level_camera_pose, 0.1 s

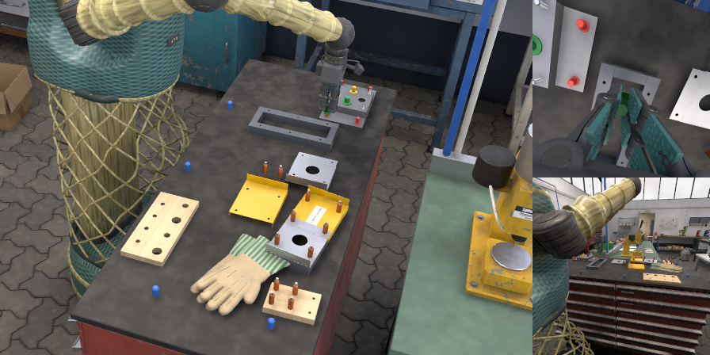R 258 1094 1734, -1 100 -1, -32 -1 -95, 12. Base. Camera 1214, 4 62 78, 100 -7 0
R564774684499600499468499405012 B500500500

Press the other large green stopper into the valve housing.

R573774694500600499468499405000
